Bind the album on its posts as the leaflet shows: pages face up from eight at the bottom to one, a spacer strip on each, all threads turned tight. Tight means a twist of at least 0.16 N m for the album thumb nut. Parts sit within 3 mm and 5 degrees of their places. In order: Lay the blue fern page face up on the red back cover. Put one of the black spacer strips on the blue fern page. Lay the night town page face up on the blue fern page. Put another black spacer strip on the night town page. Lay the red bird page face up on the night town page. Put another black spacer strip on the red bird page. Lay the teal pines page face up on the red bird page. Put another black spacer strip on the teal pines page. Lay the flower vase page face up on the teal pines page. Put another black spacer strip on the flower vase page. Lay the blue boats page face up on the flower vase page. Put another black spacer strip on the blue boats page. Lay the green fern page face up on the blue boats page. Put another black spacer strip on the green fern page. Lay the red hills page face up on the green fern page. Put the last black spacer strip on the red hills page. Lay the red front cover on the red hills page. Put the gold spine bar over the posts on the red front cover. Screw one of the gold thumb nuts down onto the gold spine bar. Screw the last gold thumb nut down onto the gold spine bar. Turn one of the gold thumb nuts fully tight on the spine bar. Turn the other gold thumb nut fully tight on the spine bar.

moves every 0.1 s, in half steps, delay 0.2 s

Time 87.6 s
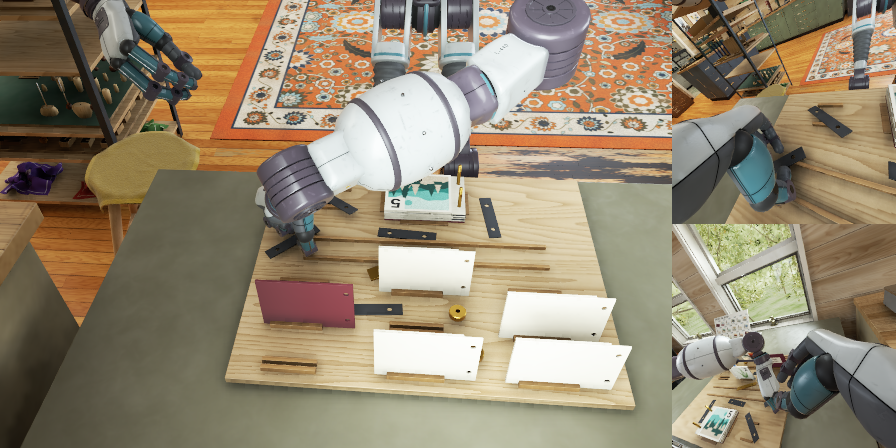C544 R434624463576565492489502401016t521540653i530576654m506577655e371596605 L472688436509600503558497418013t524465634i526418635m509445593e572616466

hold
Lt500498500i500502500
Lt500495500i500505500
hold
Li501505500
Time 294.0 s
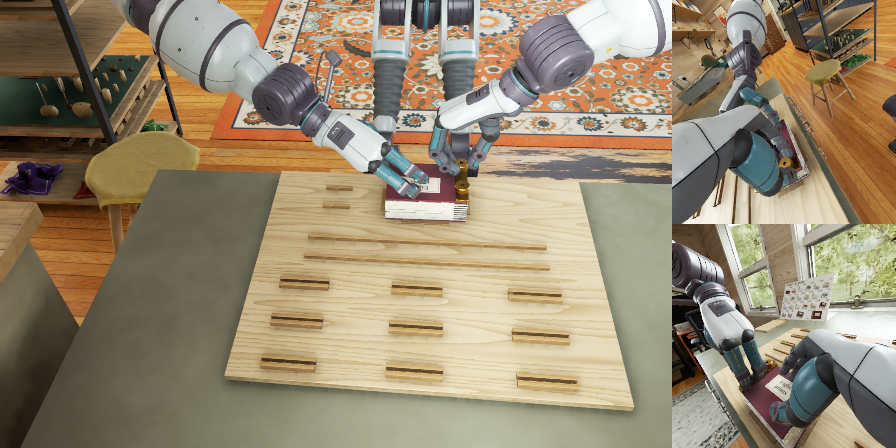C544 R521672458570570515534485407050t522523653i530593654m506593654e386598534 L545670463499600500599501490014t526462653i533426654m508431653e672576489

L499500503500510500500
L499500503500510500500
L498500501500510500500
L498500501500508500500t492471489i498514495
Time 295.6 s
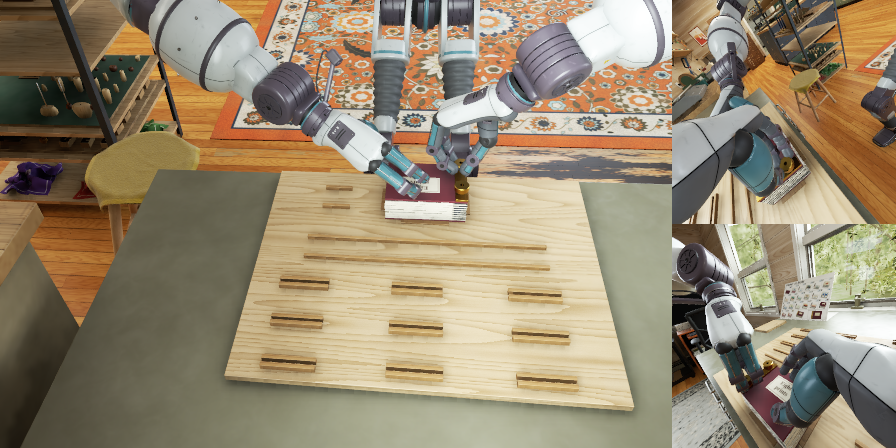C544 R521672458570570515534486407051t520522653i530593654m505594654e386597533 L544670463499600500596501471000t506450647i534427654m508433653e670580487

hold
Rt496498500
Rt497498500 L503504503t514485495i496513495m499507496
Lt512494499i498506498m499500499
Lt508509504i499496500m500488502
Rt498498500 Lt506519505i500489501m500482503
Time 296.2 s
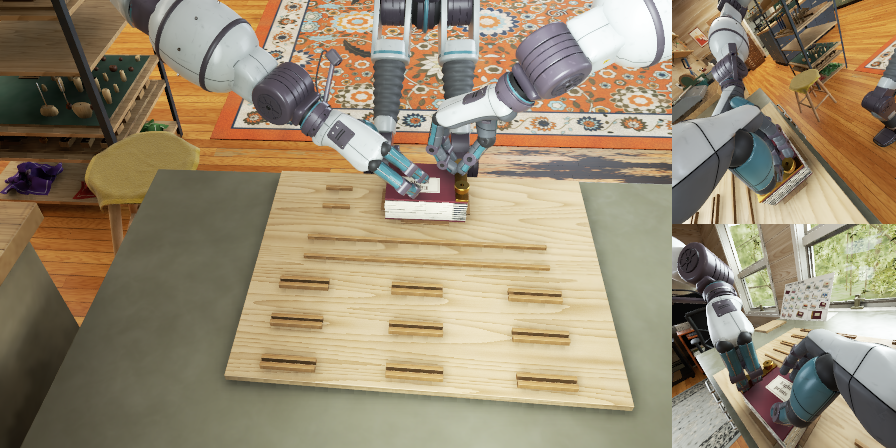C544 R521672458570570515534486407051t520522653i530593654m505593654e386598534 L544670463498600500596502471000t507449647i535427654m509434652e670580487

Lt507520504i500489500m501482502
Lt512516503i499492500m500491501
Lt510507502i499497500
Lt506500501i499500500
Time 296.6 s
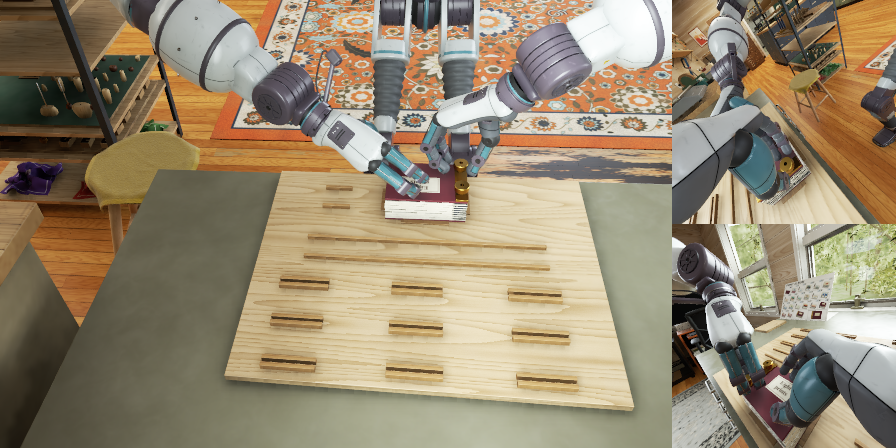C544 R521672458570570515534486407051t521522653i530593654m505593654e386598534 L545670463498600500596501471032t514468652i534416655m509415654e670580487

hold
Rt499499500 Lt500498500i500501500
L500500500500496500500t499499500
L503500501500488500500
L503500503500476500500
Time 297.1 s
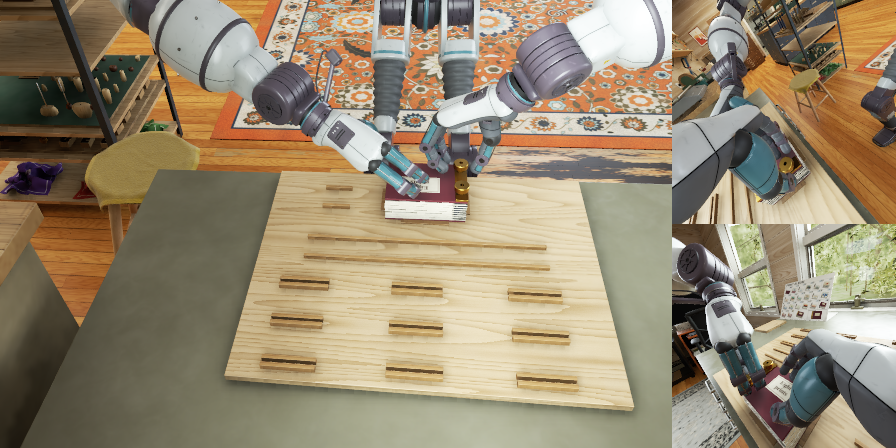C544 R521672458570570515534486407051t521522653i530593654m505593654e386598534 L545670463498600500596501471035t522470654i533415655m509414655e670580487

L503500501500464500500e513468512
L501498502500458500500
L501498502499456498500
Rt498499499 L500498500499454498500
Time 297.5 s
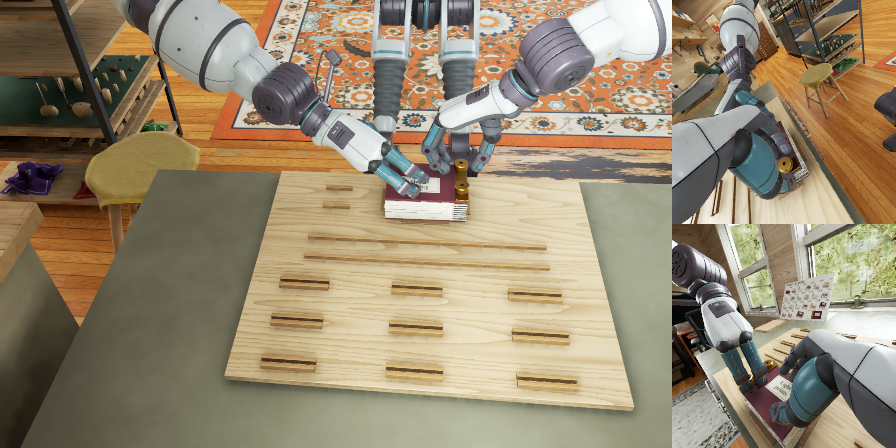C544 R521672458570570515534485407051t521522653i530593654m505593654e386598534 L545670463499600500599501488034t521470654i533415655m509414655e672577489

L500500500500456500500
L499500503501462502500
L501500502500470500500
Rt499499500 L502500499500478500500
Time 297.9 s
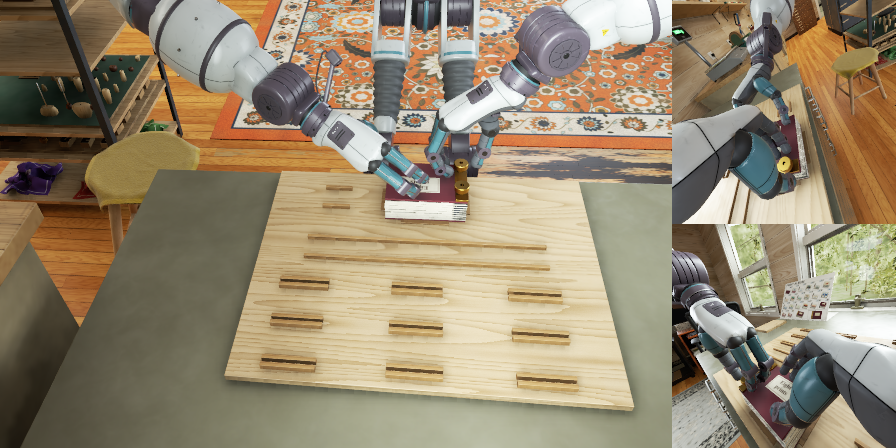C544 R521672458570570515534485407050t521522653i530593654m505593654e386598534 L545670464500600500598500521034t521469654i533415655m509414655e673570490

hold
Rt499500501
L498500501500500500500
hold
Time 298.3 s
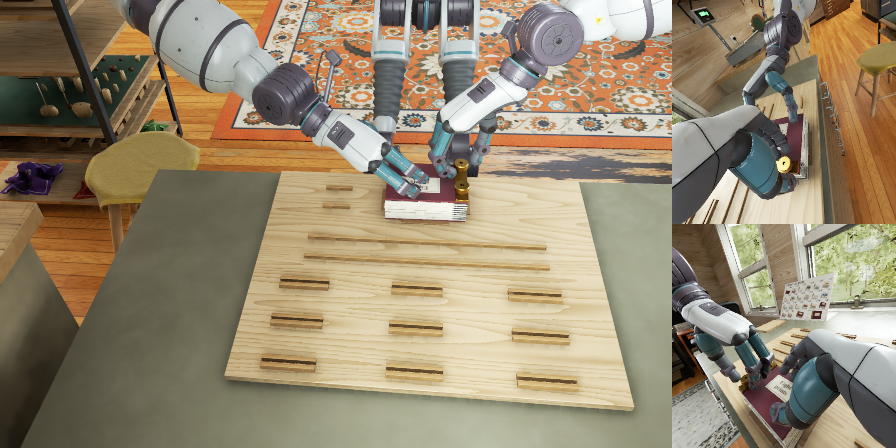C544 R521672458570570515534485407051t521522652i530593654m505593654e386599534 L545670464499600500593500536034t521469654i533415655m509414655e675572492

Rt498500500
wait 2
R500506500
R500510500
R500512500
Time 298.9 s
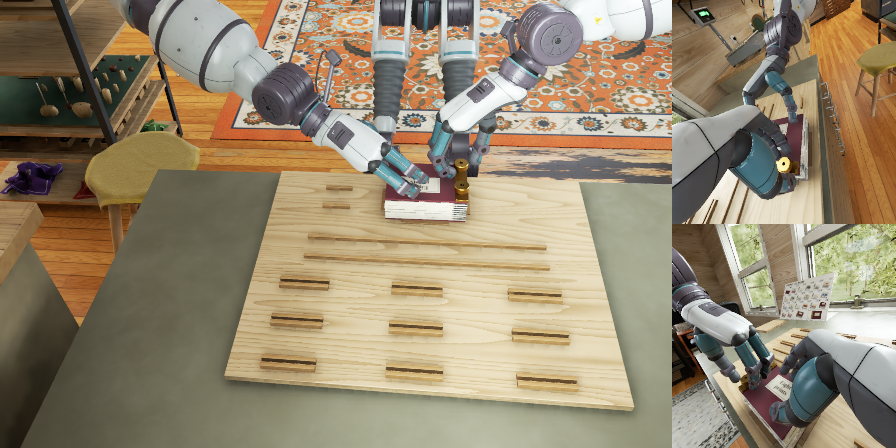C544 R521672458570570515534485407050t522523653i530593654m505593654e386598534 L545670464499600500593500536034t521469654i533415655m509414655e674572492

R502514499
hold
hold
R500514500t496499500
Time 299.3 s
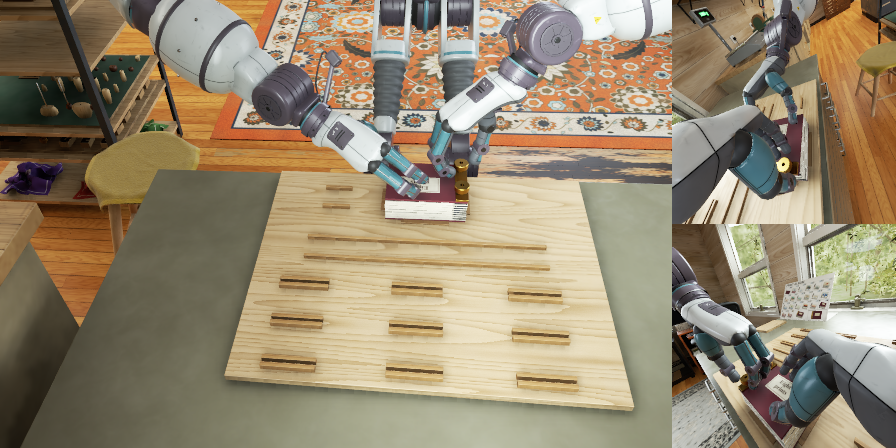C544 R521672458570570514534485407050t523523653i530593654m506593654e386598534 L545670464499600500593500536034t521469654i533415655m509414655e674572492

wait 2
Rt495499500
hold
Rm499501501
hold
Rt494498500
hold
Lt500497500i500502500m500502500
L499502496t500494500i500505500m500505500
L498502494500498500500m500505500
Rt493498500 Lt500495500i500505500m500505500
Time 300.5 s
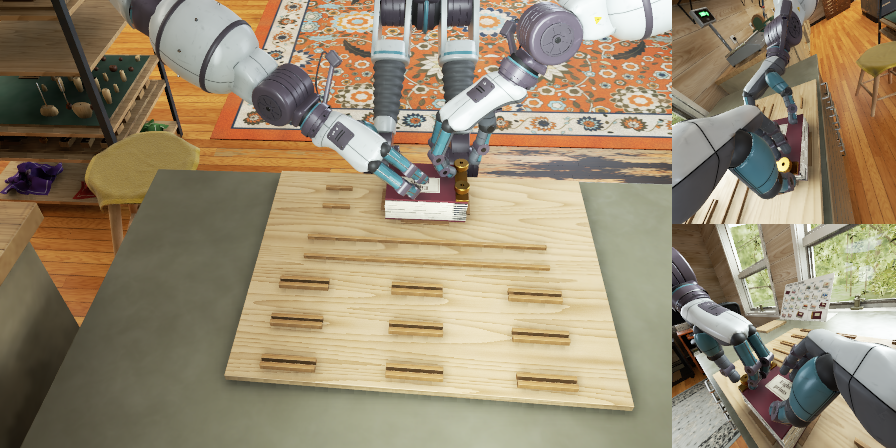C544 R521672458570570514534485407050t523523653i530593654m506593654e386599534 L545670464499600500593500536032t521468654i533416655m509415655e674572492

Lt500500499i500505500m500505500
Rm499501501 Li500505500m500505500
Rt493497500 Li500505500m500505500
Rm499501502 Li500505500m500505500
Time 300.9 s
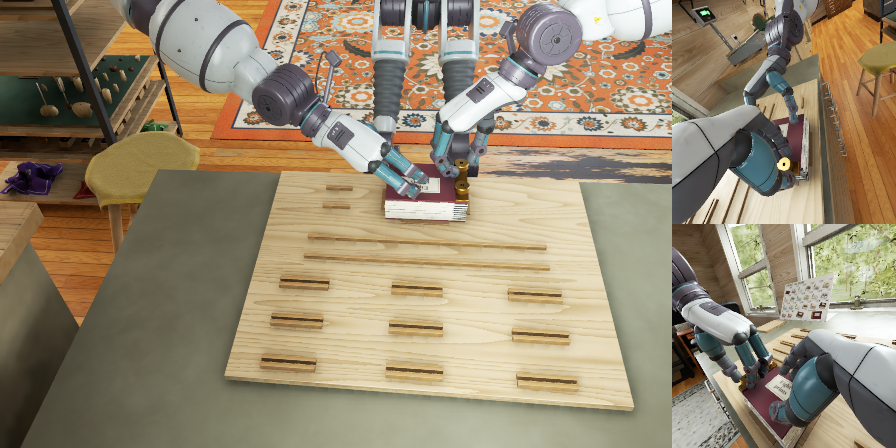C544 R521672458570570514534485407049t523523653i530593654m506593654e386599534 L545670464499600500593500537022t521465653i533423655m509422655e674573491

L499500498500502500500t500500501i500501500m500505500e495490498
L499500498500510500500t500494499i500503499m500502499
L501502497500518500500t502482495i499508497m500507496
Rt493497499 L501504497502522499500t502476493i498510496m499509495
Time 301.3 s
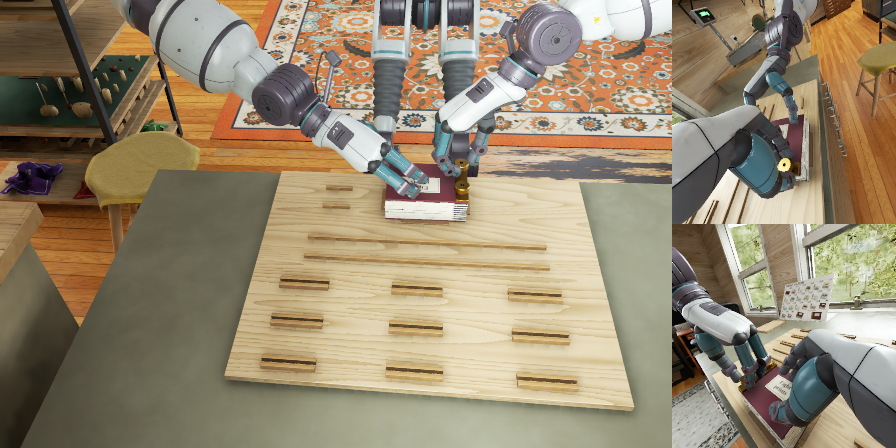C544 R521672458570570514534485407050t522523653i530593654m506593655e386599534 L545669464499600500593501536020t521467653i534426655m509427655e674572491

L499500498502524499500t502479494e494500496
Rm499502500 L499500498500524500500t501479494i498511496m499510496e502520499
L500500500500524500500t501477493i498512496
L500500500500524500500t500479494m500508497
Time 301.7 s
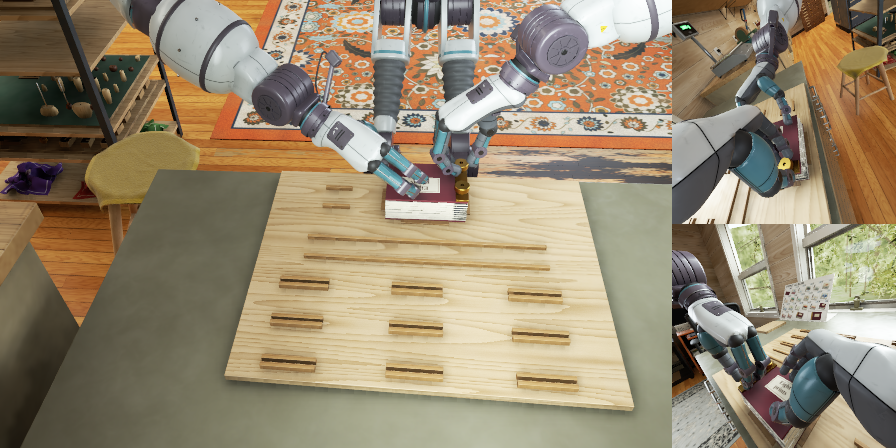C544 R521672458570570514534484407050t522523653i530593654m506593655e386599534 L545670463500600500598500520015t523463653i533427654m508428654e672569490

L499502498502524499500t500477492i498513495m500510495
Rt493497500 L500502500502522499500t499474491i497515495m500511495
L500502500500522500500t498471489i497517494m500512494
L500500500500524500500
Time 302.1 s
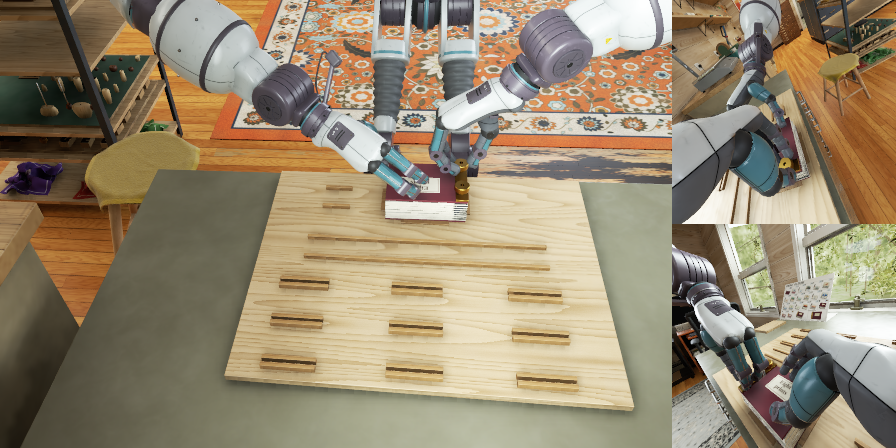C544 R521672458570570514534485407050t522523653i530593654m506593654e386599534 L545670463500600500600500502014t525463653i534427654m508429654e672573490

L500500500502524499500
Lt496472490
L498500501500506500500
Rt492497501
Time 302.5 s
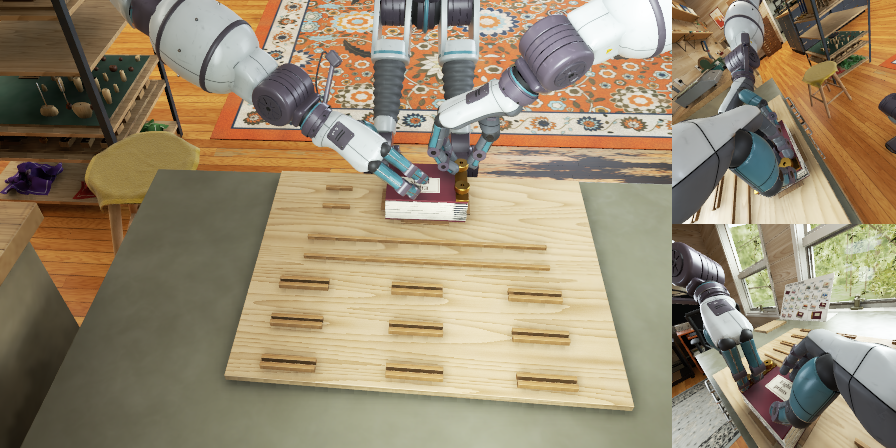C544 R521672458570570514534485407050t522523653i530593654m506593654e386598534 L545670464500600500599501487013t527462653i534427655m509429654e672577489

hold
R500512500m500501501 Lt496478493i497511496m500509496
R500496500 L499500498t498492498i499504499m500503499
R496474499 L499500498500500500500t500501500i500499500m500499500
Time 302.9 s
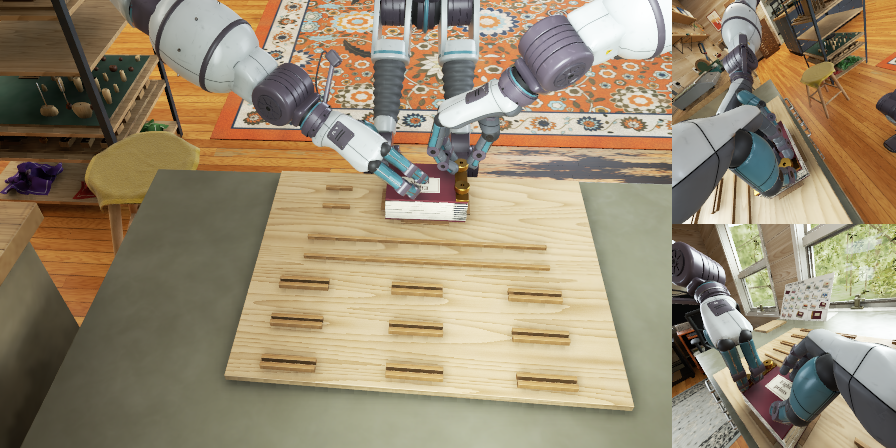C544 R521672458570570515534485407049t522524654i530593654m505594655e386598534 L545670464499600500599501486013t526462653i534428654m509429654e672577489

R477452500t495496499e487466522
R459438504t503500499m500499499 L502502499m500499500
R439436509t506502500 Lt499500500i500500499m500499500
R429436511 L500498500t499503500i500498500m500497500
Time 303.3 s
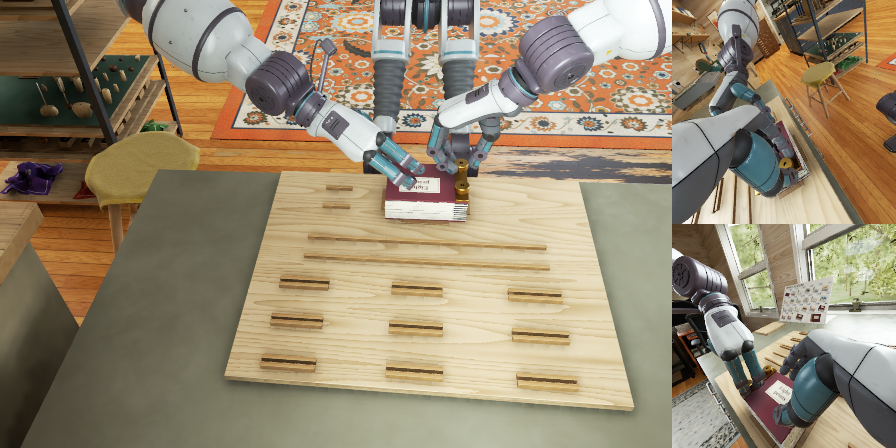C544 R518665458570570515534485407053t515520653i530593654m506594655e385594536 L545670463499600500599501486017t527464653i535425655m508427654e672577489

R427440509 L500482500t497507500i500492500m500490500
R435446509 L502464499t496509500i500488500m500486500e506476506
R451458505e482494551 L513444500t496505500i499492500m500491500
R465470504e492492531 L529430498t497500500i499497500
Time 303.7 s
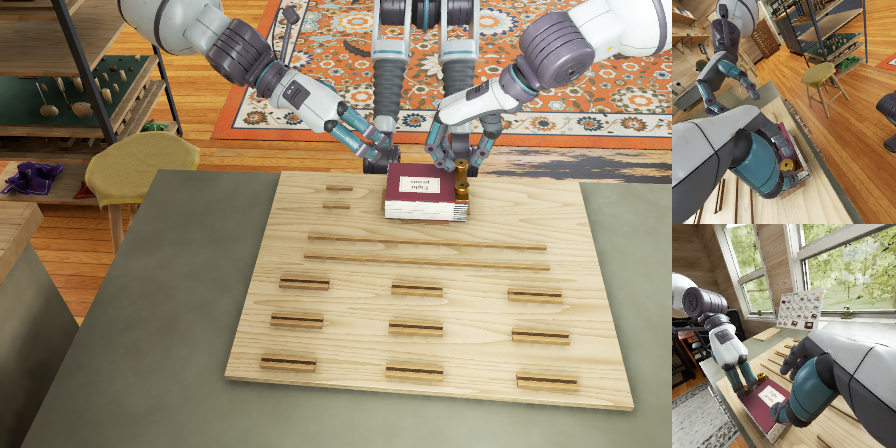C544 R503652460570570514534485407051t521522654i530593654m506593654e377593552 L545667463499600500599501486028t525469653i535420655m508420654e672577489

R483482500e497492514 L554428491t498497500
Rt501500500 L574444492m501501500
L569454490
L551470494
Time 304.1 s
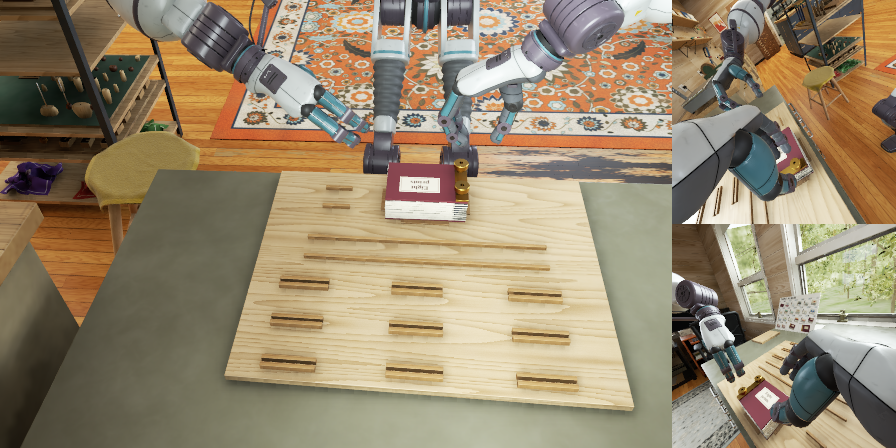C544 R496646461570570514534485407051t521522654i530593654m506593654e375592560 L553653463499600499599501486035t522470653i534414655m509414654e678570495

R498502501 L526486497
hold
hold
hold
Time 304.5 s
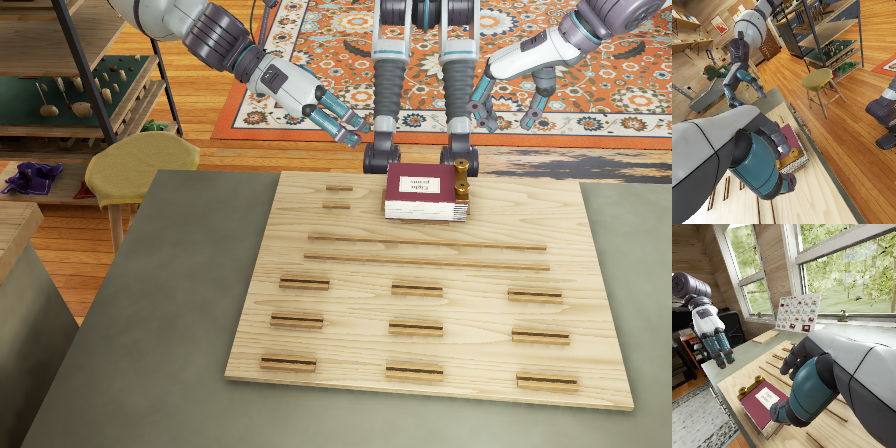C544 R497646461570570515534485407050t521523654i530593654m506593654e375592560 L563647462499600500599501485034t522469653i534415655m509415654e687571504

hold
L487514500500488500500
L471528502500474500500
L457542505499462498500e477486478
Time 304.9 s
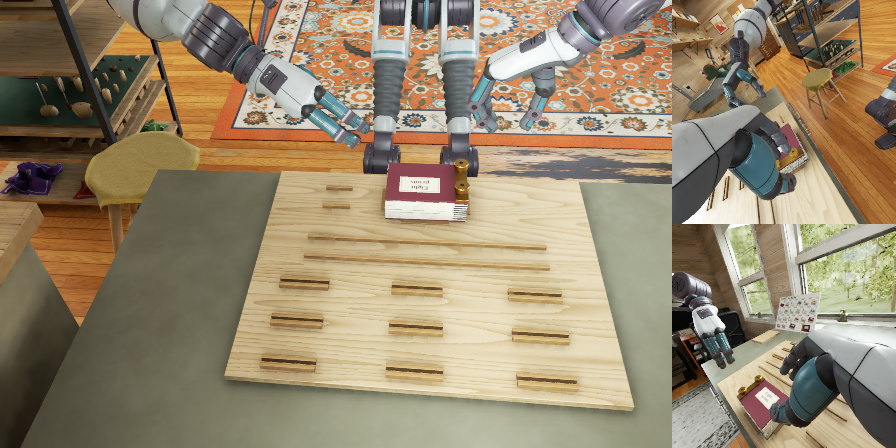C544 R497646461570570515534485407050t521523654i530593654m506593654e375592560 L562648461500600500599500487034t522469653i534415655m509415654e686571504

L449548506500456500500e468476471
L446548509500456500500e464486466
L450546508498460501500e469518467
Re499504503 L460538506499466503500e480530473
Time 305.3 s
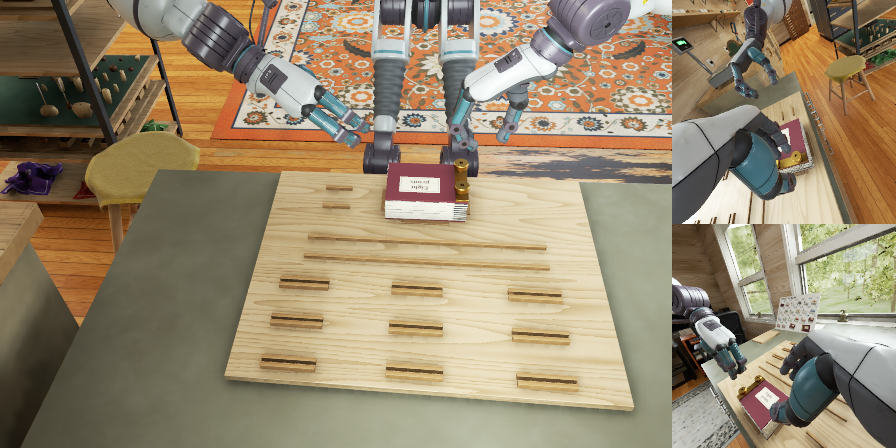C544 R497646461570570515534485407050t521523654i530593654m506593654e375591560 L553657462500600501599499515034t522469653i534415655m509415654e682568499

L472522504499476503500
L485512501498488501500
L494508502498496501500
L498500501
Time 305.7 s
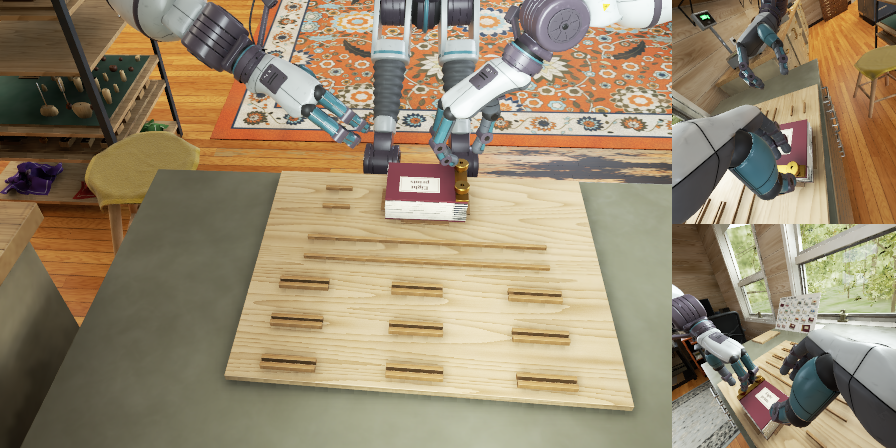C544 R497646461570570515534485407050t521523654i530593654m506593654e375592560 L545663463500600501593499536034t522469653i534415655m509415654e676571493

hold
hold
hold
L502516499
L502528499
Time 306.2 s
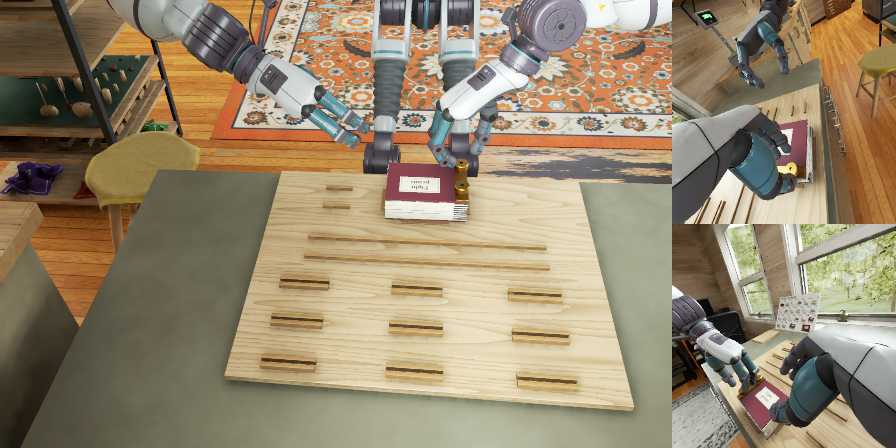C544 R497646461570570515534485407050t521523654i530593654m506593654e375592560 L545664463500600500593500537034t522469653i534415655m509415654e676573493

L503530501
L501522502
L500512500
hold
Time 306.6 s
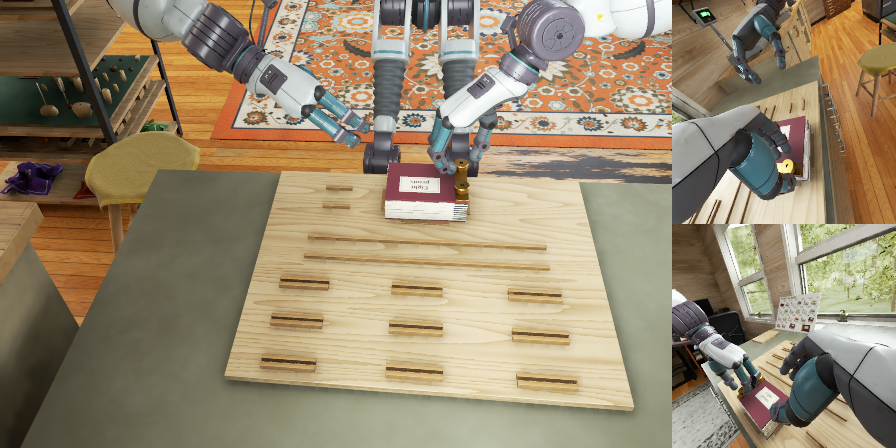C544 R497646461570570515534485407050t521523654i530593654m506593654e375592560 L545668463500600500593500537034t522469653i534415655m509415654e676575492

L500500500
hold
R504502499
R518516498
R535534496
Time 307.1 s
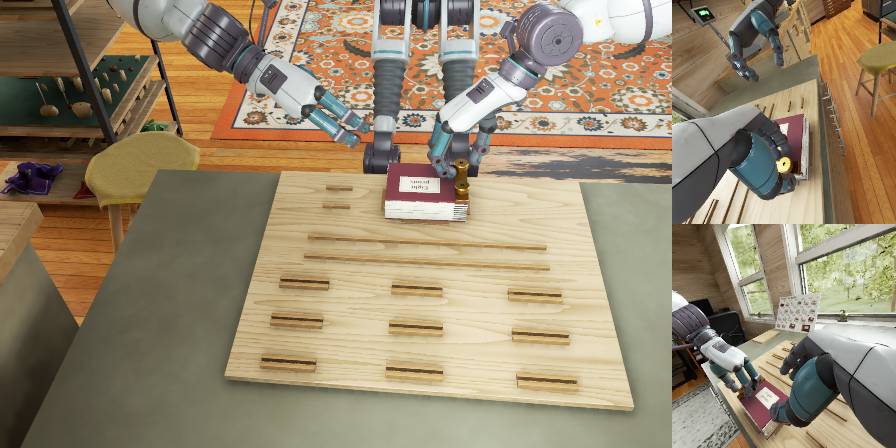C544 R497646461570570515534485407050t521523654i530593654m506593654e375592560 L545670464500600500593500537034t522469653i534415655m509415654e676576492

R554550495e517506447
R564560494e524502432
R564560494497500499500e525506434
R557556494e525512440
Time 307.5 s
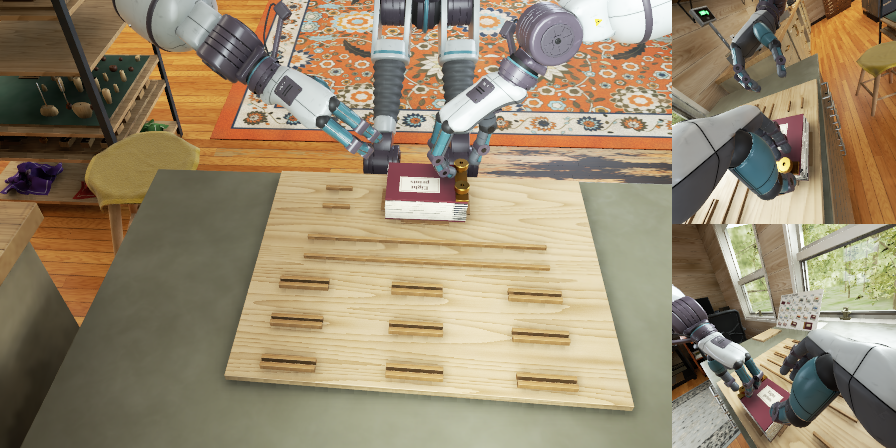C544 R503653460570570515534485407051t521523654i530593654m506593654e377593553 L545670464500600500593500537034t522469653i534415655m509415654e676576492

R545544496e521510452
R532528499
R515514499
R504504499
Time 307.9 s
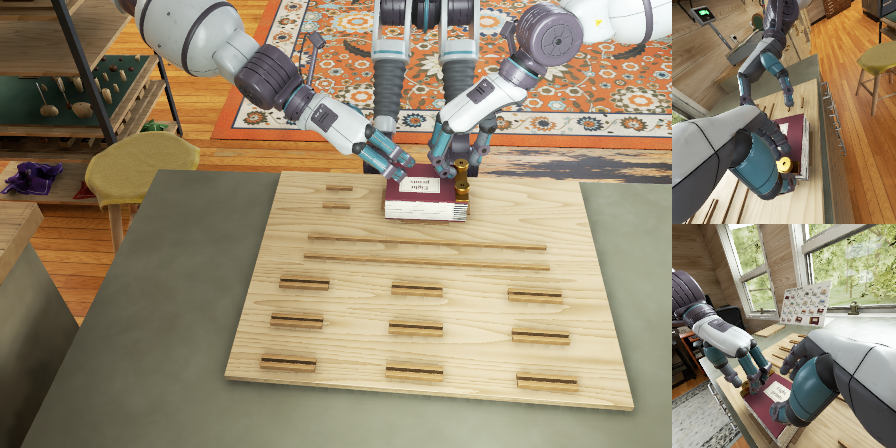C544 R516664459570570514534484407051t521522654i530593654m506593654e383596540 L545670463500600500593500537034t522469653i534415655m509415654e676577492

hold
hold
hold
hold
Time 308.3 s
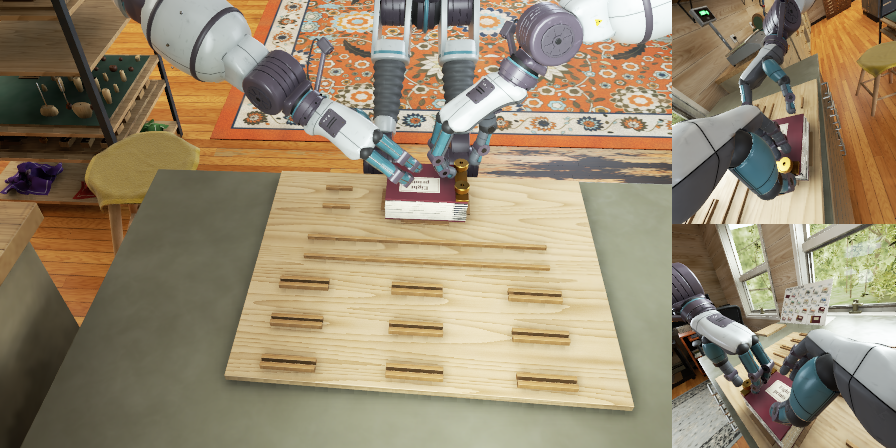C544 R518666459570570514534484407051t521522654i530593654m506593654e384596538 L545670464500600500593500537034t522469653i534415655m509415654e676577492

R506516498
R512528498
R514532497
R510526498
hold
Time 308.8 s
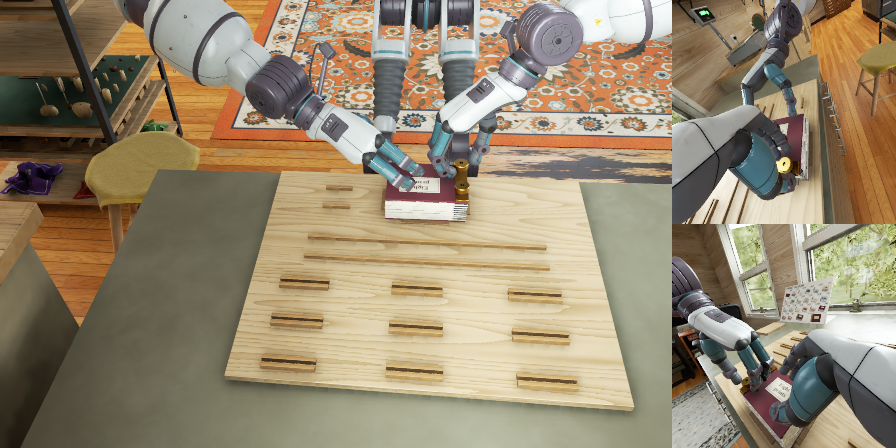C544 R519669459570570514534484407051t521522654i530593654m506593654e385598537 L545670464500600500593500537034t522469653i534415655m509415654e676577492

R501506502
Rt497499499
hold
hold
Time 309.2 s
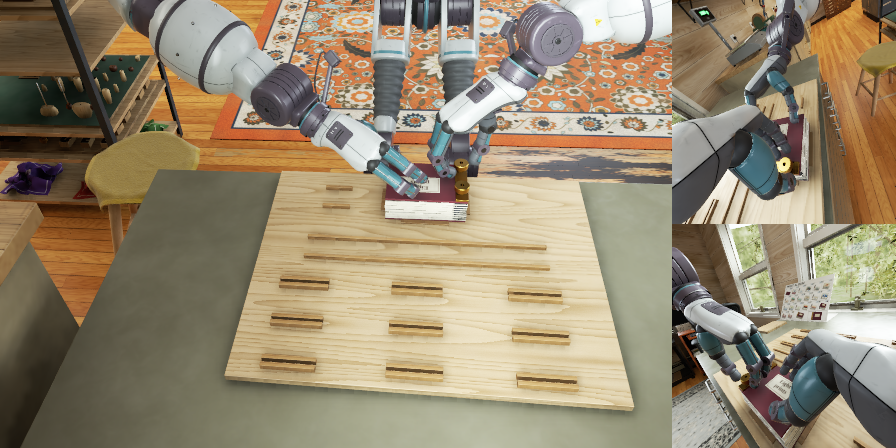C544 R521672459570570514534484407050t523523653i530593654m506594654e385601536 L545670464500600500593500537034t522469653i534415655m509415654e676577492

R500508500t496499500
R500510500e501502497
R500512500t495499501m500499501e501502497
R500514500e502506499
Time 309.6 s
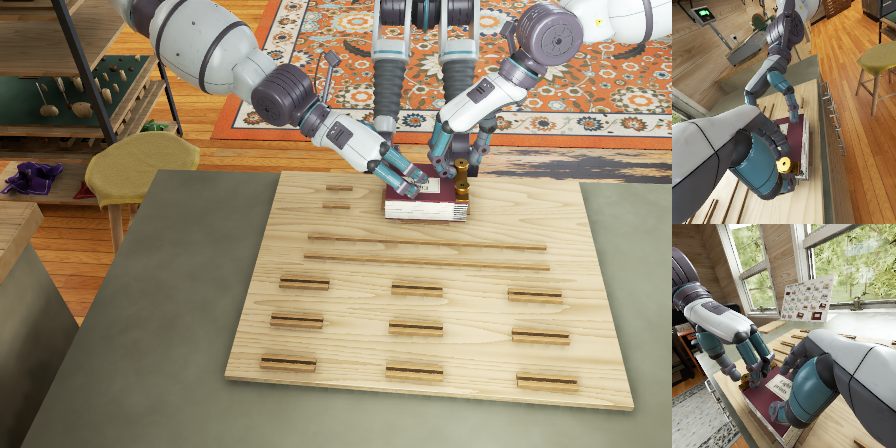C544 R521672459570570514534484407050t523523653i530593654m506594654e385601536 L545670464500600500593500537034t522469653i534415655m509415654e676577492

Re502508499
Rt494498500
Rt493498500
hold
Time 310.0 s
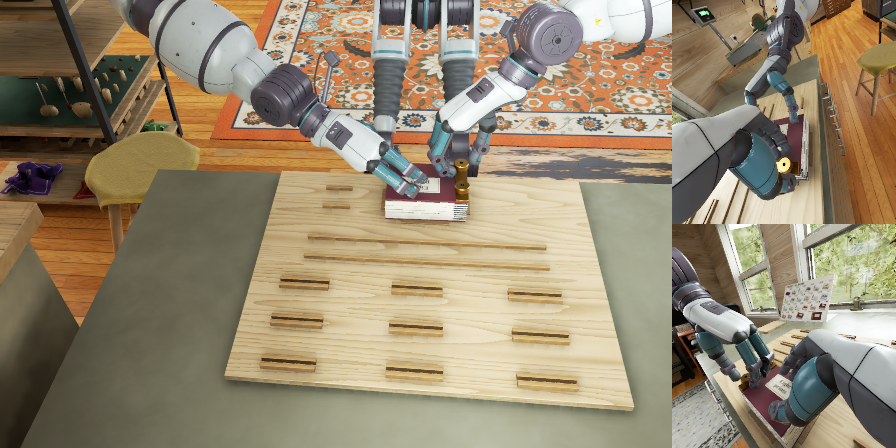C544 R521672459570570514534484407049t524524654i530593654m506594655e386601536 L545670464500600500593500537034t522469653i534415655m509415654e676576492

Rt492498500
hold
Rt491497499
hold
Rt491497499 Lt500499500i500502500m500501500
Rt490497500m499499500 L499502496t500496500i500505500m500504500
L499502496499500503500i500505500
Lt500496500i500506500m500504500
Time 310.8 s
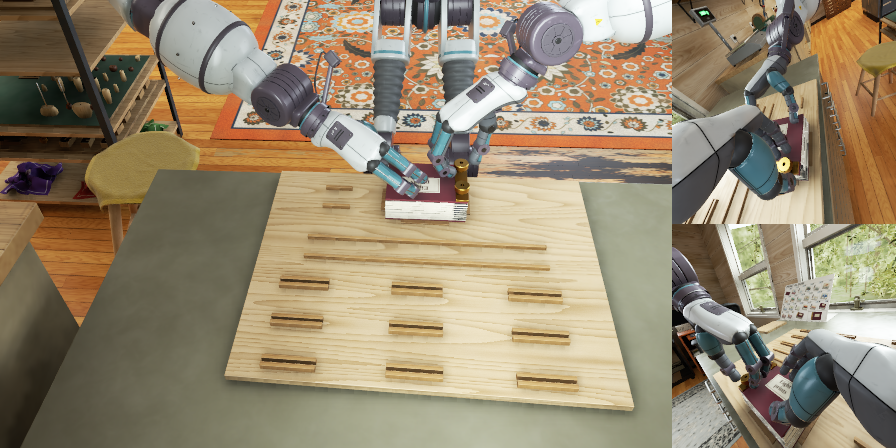C544 R521672459570570514534484407050t523523653i530593654m506593655e386601536 L545670464500600500593500537034t522469653i534415655m509415654e676577492

R500516500t490497499 L499502498500500500500t500496500i500506500m500504500
Rt490497499 Lt500502500i500506500m500504500
Rt490497499 Li500506500m500504501
Rt489497500 Li500506500m500504501
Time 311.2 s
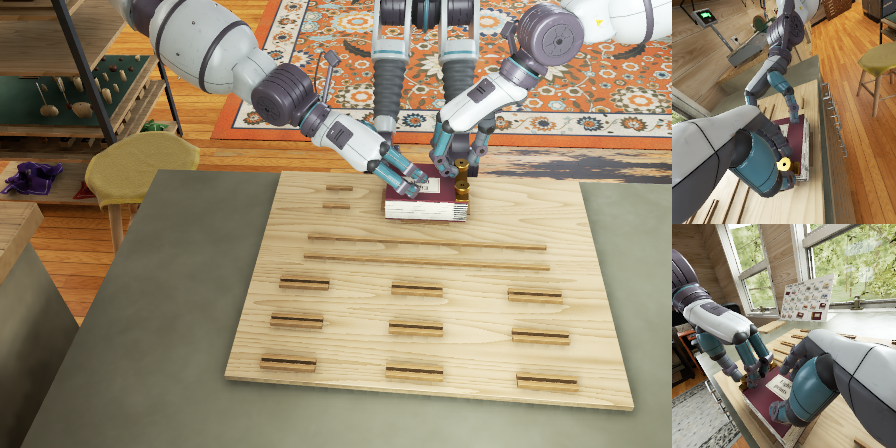C544 R521672459570570514534484407050t523523653i530593654m505593655e386601535 L545670463499600500593501537023t522465653i534422655m509420654e676577492

Rm500499500 L501500497500502500500i500501500m500505500
L501500497500510500500m500506499e495486498
L501502497500518500500t500498500i499503499m500501499e494478496
Rt488496499 L499502498500522500500t501487497i499509497m499506497
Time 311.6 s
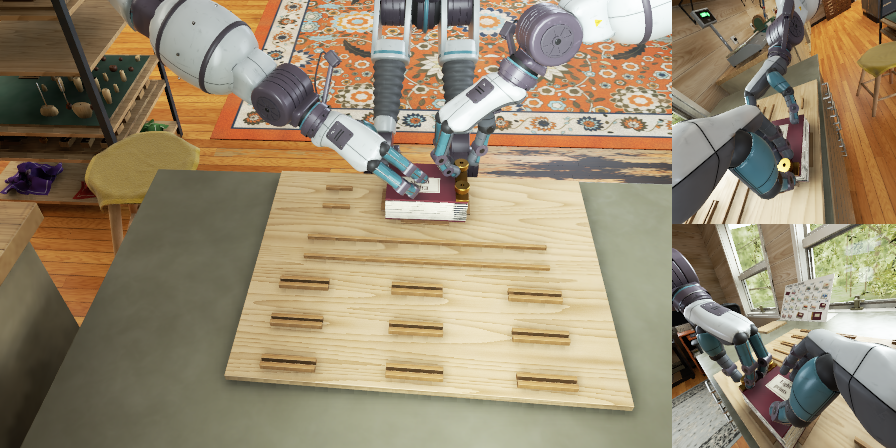C544 R521672459570570514534484407050t523523653i530593654m506593655e386601535 L545670463499600500593501536021t522468653i534427655m509425655e676577492

L500502500500524500500t502476493i498514495m499510495
L500500500500524500500t502473492i497515495m499512495
L500500500502522499500t501480494i497513496m499509496
Rt488496499 L500500500502524499500
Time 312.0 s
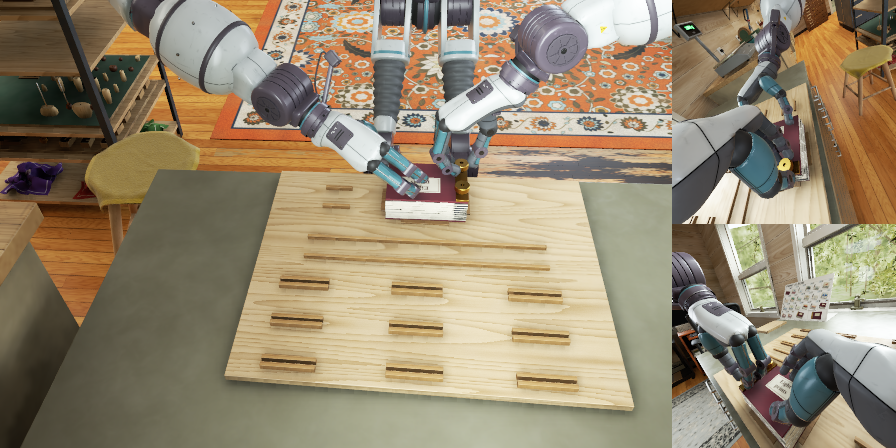C544 R521672459570570514534485407050t522523653i530593654m506593654e386601535 L545670463499600499598501521016t522464653i534428655m509428654e674573491

R498516501498500501500 L500500500502524499500t501477493i497515495m499510496
Rt487496499 L500500500500524500500t501474492i497516494m500511495
L500500500500524500500t500471490i496518492m500512494e494510494
L500500500500524500500
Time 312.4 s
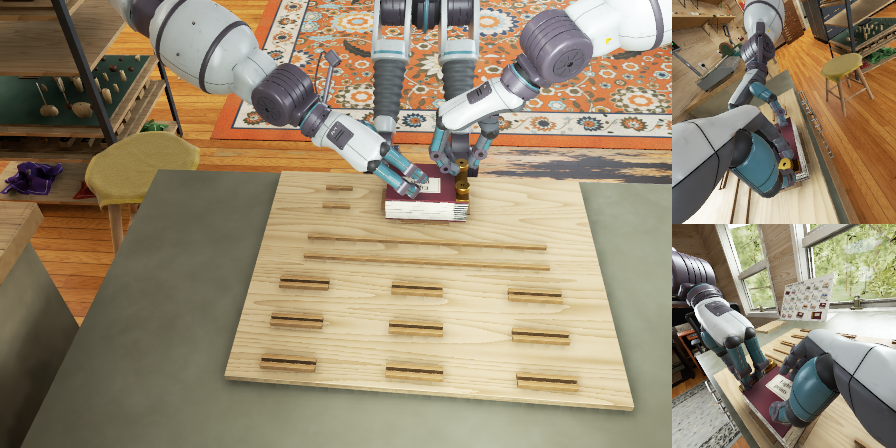C544 R521672459570570514534485407050t522523653i530593654m506593654e386601536 L545670464499600500600501504015t524464653i534428655m508429654e673574490

L500500500500524500500
Rt487495499 L500500500502524499500t497471490i497518493m499510495
L500500500502522499500
L500500500499514498500
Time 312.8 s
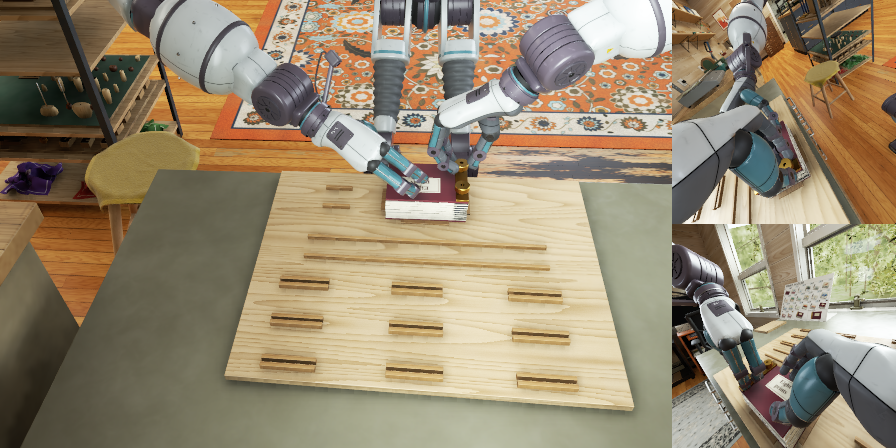C544 R521672459570570514534485407050t522523653i530593654m506593654e386601536 L545670464498600499599502487014t526464653i533428655m509430653e672577489

Rt486495499
Lt494472490
hold
R498514501 Lt496479493i498513495m500507496
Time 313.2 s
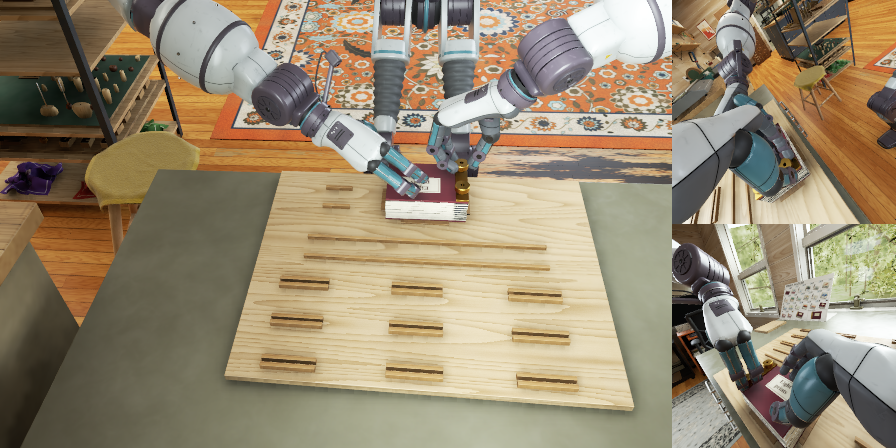C544 R521672459570570514534485407050t522523653i530593654m506593654e386601536 L545670464499600499597501477013t527463653i534428655m508430653e671579488

R496496501 Lt498493498i499505499m500503499
R492476501 L499502498t500501500i499500500m500499500
R475454503m500501500e486450516 Li499499500
R457440505t501499501e478454538 L500500500498500501500t499500500m500499500
R441434507t510503501e468486569 Lt499500500i500499500m500499500
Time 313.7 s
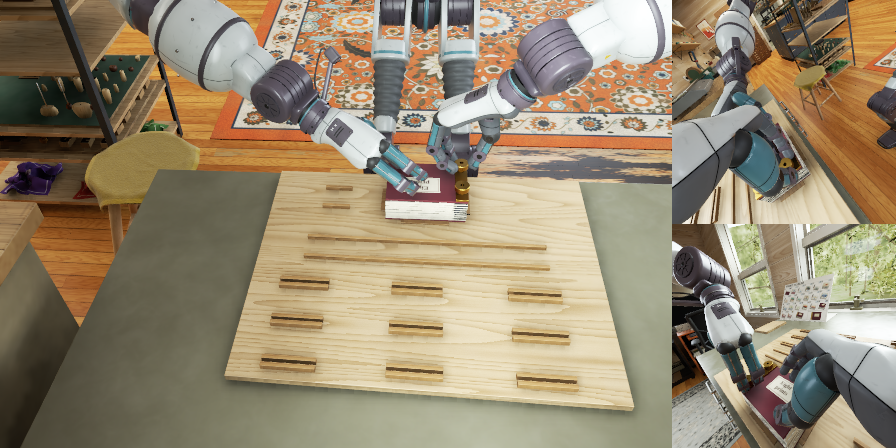C544 R520670459570570514534485407052t512520652i530593654m506592654e385600537 L545670463499600500597501477015t528464653i534427655m508430653e671579488

R429434511t511504501e465504585 L500498500t499502500i500498500m500497500
R428440511t508503500e470502581 L500484500t497506500i500491499m500490500
R435446509e475494571 L502464499t495509499i500488498m500485500
R450458508 L514442497t495505500i500491499m501489501e516470515
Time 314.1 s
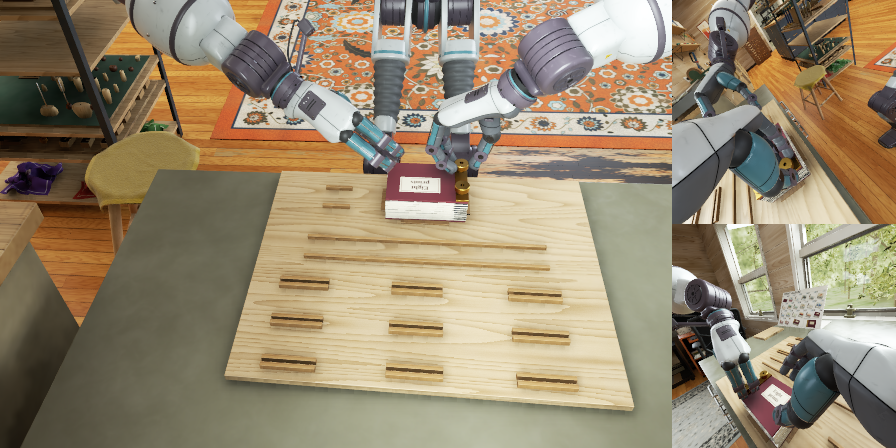C544 R508656460570570514534484407052t518521653i530593654m506593654e379594549 L545670463499600499597501477019t528466653i534425656m508427653e671579488

R465472504 L530430495t497501500i500497500m501496501e530472530
R482486502 L555432493t498498501e546480545
L571440491t499497500e553488553
L568458493e545494548
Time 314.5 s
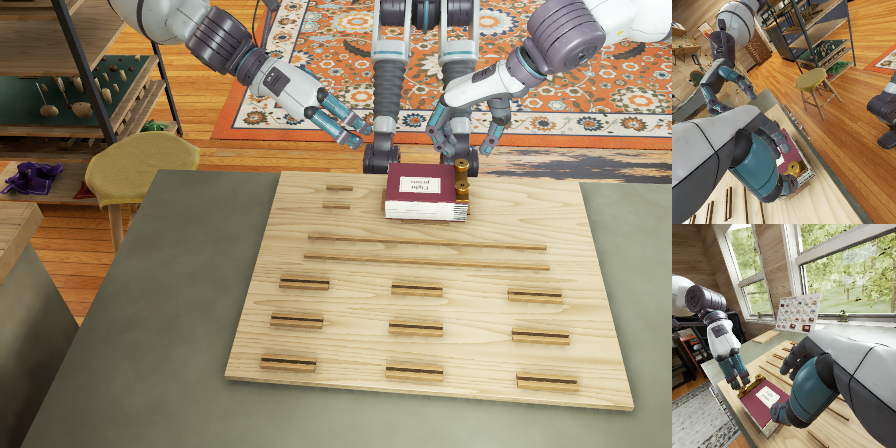C544 R497647462570570514534484407051t521522653i530593654m506593654e375594561 L548659463499600499597501477038t522473653i534414654m509414654e675575492

L551470494t500498500e532498535
L526484497502500499500e515498518
hold
hold
